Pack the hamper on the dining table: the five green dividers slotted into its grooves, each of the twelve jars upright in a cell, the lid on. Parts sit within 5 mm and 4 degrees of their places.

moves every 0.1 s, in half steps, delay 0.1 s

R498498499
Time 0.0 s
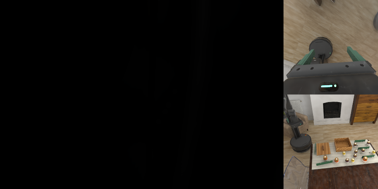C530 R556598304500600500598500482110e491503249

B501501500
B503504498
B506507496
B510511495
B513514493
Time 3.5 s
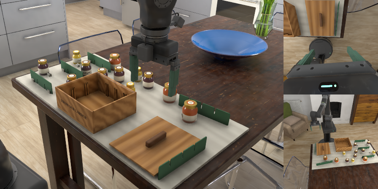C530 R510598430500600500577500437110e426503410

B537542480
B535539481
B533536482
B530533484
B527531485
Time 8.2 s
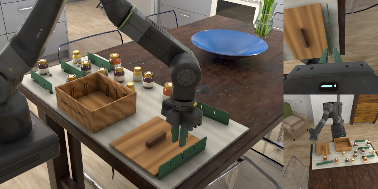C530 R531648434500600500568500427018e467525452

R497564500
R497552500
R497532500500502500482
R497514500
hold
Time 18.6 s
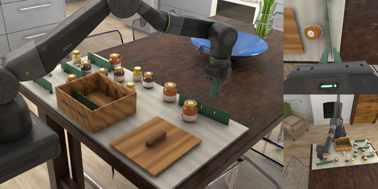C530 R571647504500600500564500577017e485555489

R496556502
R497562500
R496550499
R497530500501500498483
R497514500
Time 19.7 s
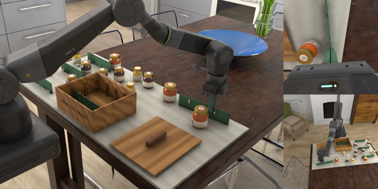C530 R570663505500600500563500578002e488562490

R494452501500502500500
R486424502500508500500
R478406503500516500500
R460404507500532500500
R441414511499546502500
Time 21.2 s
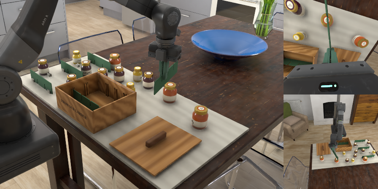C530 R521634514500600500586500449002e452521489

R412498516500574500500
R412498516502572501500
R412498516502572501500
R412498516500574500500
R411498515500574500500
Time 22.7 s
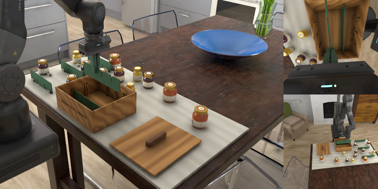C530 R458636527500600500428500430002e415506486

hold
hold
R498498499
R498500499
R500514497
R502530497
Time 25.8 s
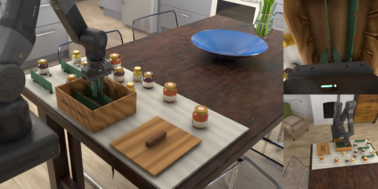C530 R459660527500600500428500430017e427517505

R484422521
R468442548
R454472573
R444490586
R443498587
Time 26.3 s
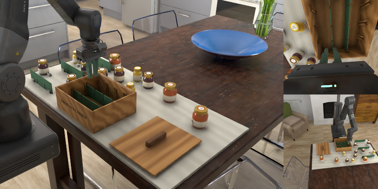C530 R452644537500600500428500430017e416510497

R444500586
R444500586
R443500585
R443500585
R444498586
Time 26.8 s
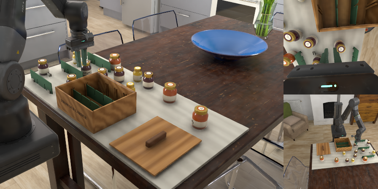C530 R437644561500600500428500430017e409515509

R446498584
R446498584
R446500580
R456502567
R468504548
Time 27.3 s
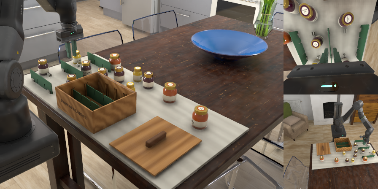C530 R422644585500600500428500430017e401522521

R483510525
R494514505
R500510497
hold
hold
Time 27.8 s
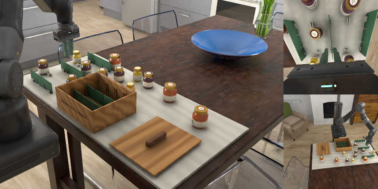C530 R417647592500600500428500430017e399526526

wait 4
R502498497
hold
hold
hold
R499516494
R499538492
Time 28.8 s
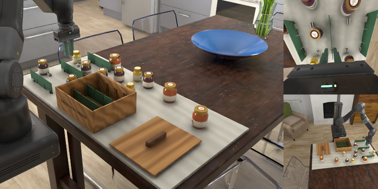C530 R418647592500600500428500430017e399526526

R498556493
R498562496
R500550497
R501530498500500500483
R500514497
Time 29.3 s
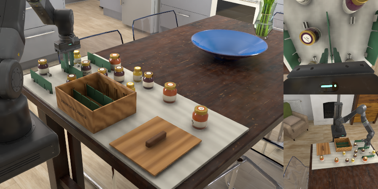C530 R417661591500600500428500430017e399533533

R500504497
hold
hold
hold
hold
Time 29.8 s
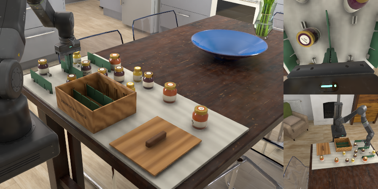C530 R417663591500600500428500430002e399534534

hold
R501478496
R502452494500498500500
R506426482500490500500
R512410469500480500500
R520412450500470500500
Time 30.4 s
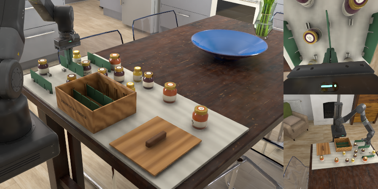C530 R418654590500600500431500428002e399528528

R528426433500460500500
R535444418500450500500
R536460410500444500500
R540476405498440499500
R541488403498438499500
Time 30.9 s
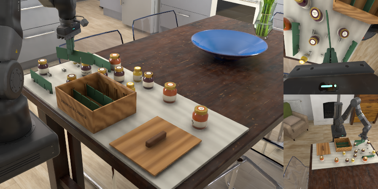C530 R426636571500600501466501406002e403513507

R543494402498438499500
R541496400498438499500
R543498402500438500500
R543500402500438500500
R541500403498438499500
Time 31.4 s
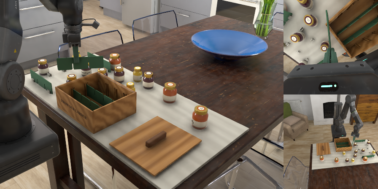C530 R437634544500600501525501403002e406506491

R539500406498440499500
R532500422498450499500
R525504441498464499500
R514512468498480499500
R504518491
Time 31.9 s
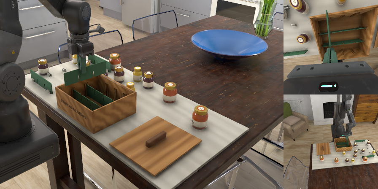C530 R447635522500600500568501426002e409503479

R500512500
hold
hold
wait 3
R499500502
hold
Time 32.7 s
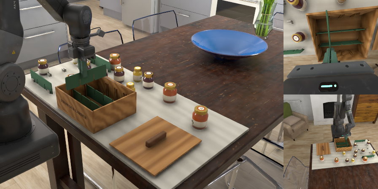C530 R447637520500600500570500428002e410504481

R500500500
hold
hold
R500516500
R500534503
R500544503
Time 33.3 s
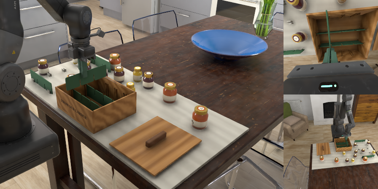C530 R447639521500600500570500428002e410504483

R500548500
R501552498
R500552500
R498550499
R498546499
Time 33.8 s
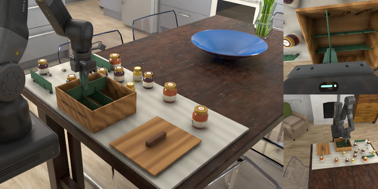C530 R447653521500600500570500428002e417510496

R498536499
R498524499500500500515
R498512499
hold
hold
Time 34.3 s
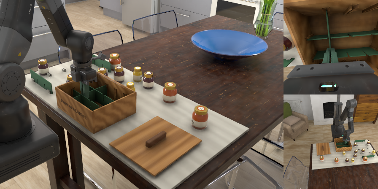C530 R447661521500600500570500428014e421515505

R501498498
hold
hold
hold
R500480500
R497456500
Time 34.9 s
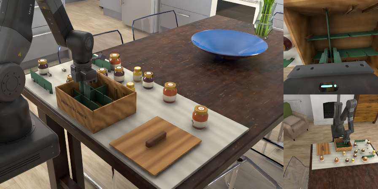C530 R447661521500600500570500428017e421515505

R490432503500494500500
R481422511500482500500
R455440529500462500500
R429470547500442500500
R418490558500432500500
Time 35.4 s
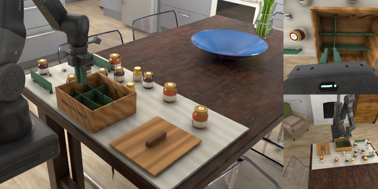C530 R442645525500600500580500440017e411507490

R417498560500428500500
R416500557500428503500
R416500557500428503500
R416502557502428501500
R416502557500428500500
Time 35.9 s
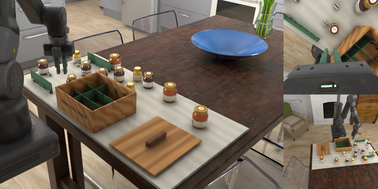C530 R420644541500600500600500503017e400507495

R416500557500430500500
R420502555500432503500
R436502544500444503500
R452506534502458501500
R474512518502476501500
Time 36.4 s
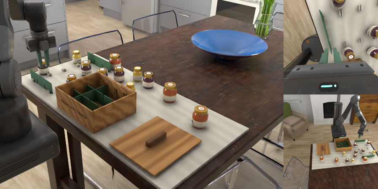C530 R398644556500600500579500561017e390511502

R492518504
R501512498
hold
hold
hold
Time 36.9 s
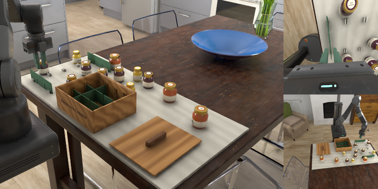C530 R395647558500600500572500569017e388513505

R498518496
R496540495500498500500
R498558496
R500564497
R501550496
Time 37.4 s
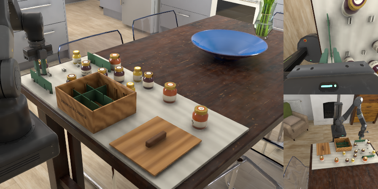C530 R394657558500600500571500570017e386517512

R502532497500500500483
R501516498
hold
hold
hold
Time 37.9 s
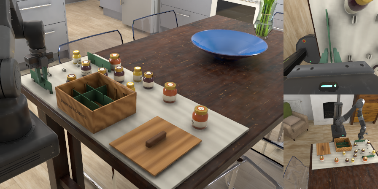C530 R394664558500600500571500570011e385521519

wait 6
R502498497
hold
hold
hold
R501478498
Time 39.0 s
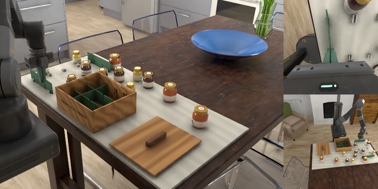C530 R394663558500600500571500570002e385521519

R504452495500502500500
R515424487500510500500
R527410478500520500500
R544414466500530500500
R560426455500542500500
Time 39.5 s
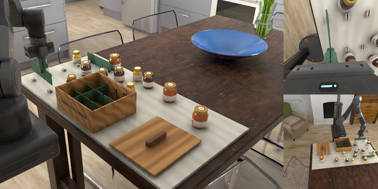C530 R397648555500600500577500564002e389512505

R571444446500550500500
R579462442498556499500
R585480439498560499500
R587490436498562499500
R587496436498562499500
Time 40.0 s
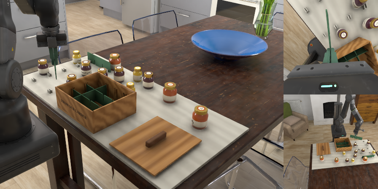C530 R417635541499600500598501521002e398504485

R587500436498562499500
R587500436500562497500
R588500434500562497500
R587500436498562499500
R583502438498558499500
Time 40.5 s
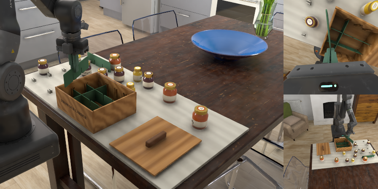C530 R441634523500600500593501462002e406503478

R570504448498550499500
R553506460498538499500
R530512477500520497500
R510518493
R500514500
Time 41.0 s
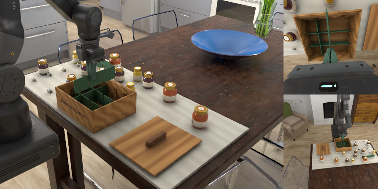C530 R457636510500600500570500429002e413503477

R499504502500500500500
R500500500
hold
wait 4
R497500500
hold
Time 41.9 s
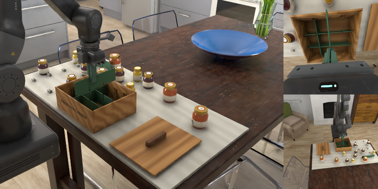C530 R457637511500600500570500429002e414504478

hold
hold
R500516500
R500534500
R500544500
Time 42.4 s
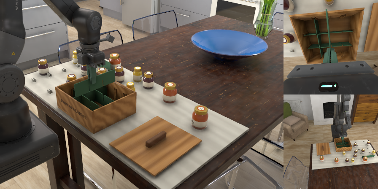C530 R457640511500600500570500429002e415504480

R500548500
R500552500
R498552499
R498550499
R500546500
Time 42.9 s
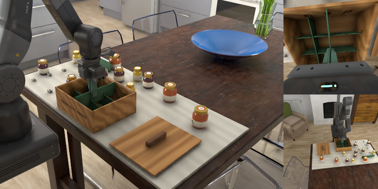C530 R457654511500600500570500429002e424510492

R498536499
R498524499500500500515
R498512499
hold
hold
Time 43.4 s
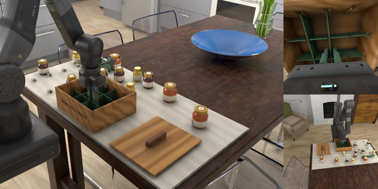C530 R457662511500600500570500429017e429515500

hold
hold
R498478499
R499454502
R499432514500494500500
R499422534500484500500
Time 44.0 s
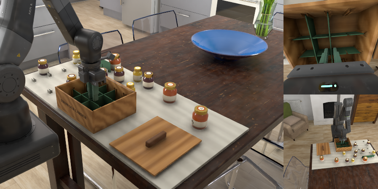C530 R457655512500600500570500429017e426512496

R496442565500472500500
R495470589499460502500
R494490604499454502500
R494498604500454500500
R494500604502456501500
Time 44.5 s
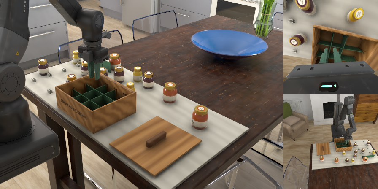C530 R456644534500600499590500456017e418509494

R494500604502456501500
R494500604502454501500
R492500602501454498500
R495498602501454498500
R495498602502454501500
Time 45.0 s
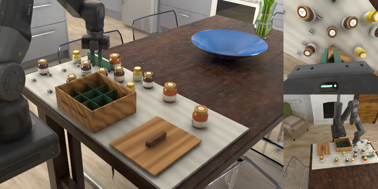C530 R454644563500600499600500499017e418517510

R495500602502456501500
R493500601502456501500
R492498602503454500500
R493498601501454498500
R493498601500456500500
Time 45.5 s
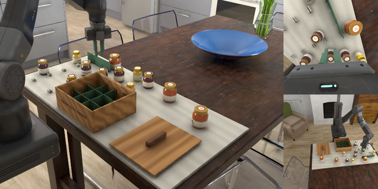C530 R453644592500600500591500542017e418529525

R496498598502458501500
R496500580503464500500
R496504558503474500500
R498510529502486501500
R500514507
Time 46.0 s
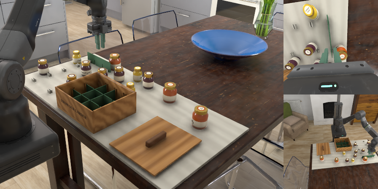C530 R452645614500600500572500569017e417543539

R501510498
R500502497501500498500
hold
hold
hold
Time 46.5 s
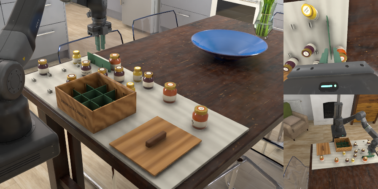C530 R452647614500600500572500570017e417545540

hold
hold
R501496496
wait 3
R496518495
R496538492
R498556493
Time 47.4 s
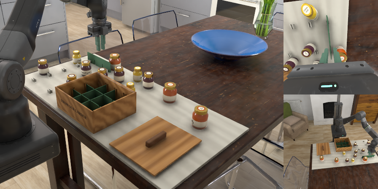C530 R452649614500600500572500570017e417545540

R498562496
R500552497
R500532497500500500483
R500514497
R500504497
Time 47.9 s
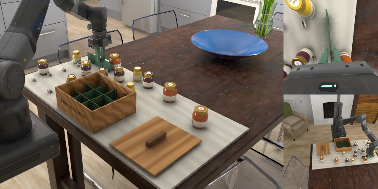C530 R452663613500600500572500570017e418551545

hold
hold
hold
hold
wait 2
R501476496
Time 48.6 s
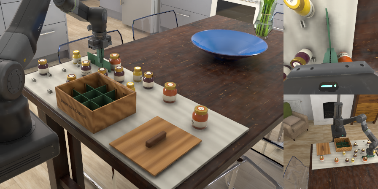C530 R452664613500600500572500570002e418552545

R500450493500502500500
R503422480500508500500
R505408464500514500500
R508410443500522500500
R510424424500528500500
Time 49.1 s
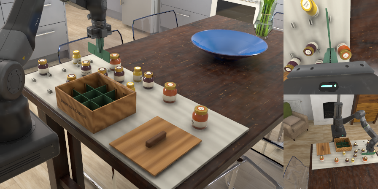C530 R452646608500600500577500564002e417541538

R512444411500534500500
R513464407499536502500
R515478405499538502500
R513488404500538500500
R511494403500536500500
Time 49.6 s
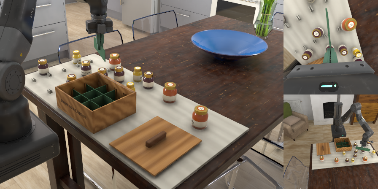C530 R456635583500600500594500534002e417524520

R513496404498536499500
R515498405497538500500
R512498406499538502500
R512498406500536500500
R513498404500536500500
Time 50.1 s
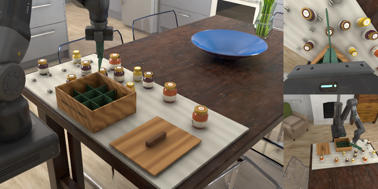C530 R459635557499600500600501499002e418514504

R513498404500536500500
R513498404498538499500
R512498406498538499500
R513500407500536500500
R512500406500536500500
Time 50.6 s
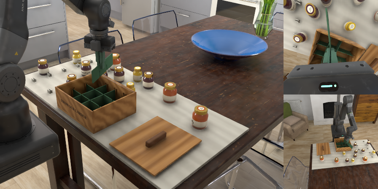C530 R463635531500600500593500464002e418508490

R513498404498538499500
R513498407498536499500
R511500410499534502500
R510502424499530502500
R508504443498522499500
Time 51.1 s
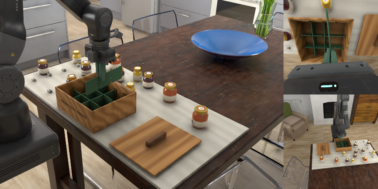C530 R466635506499600501576501435002e417504477

R503510470498512499500
R500516490
R500512500
hold
hold
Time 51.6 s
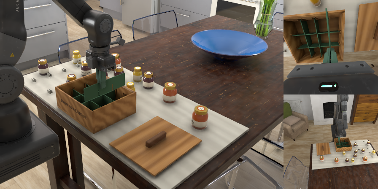C530 R467637500500600500570500429002e418504476

hold
hold
R499500502
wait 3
R498516499
R498534499
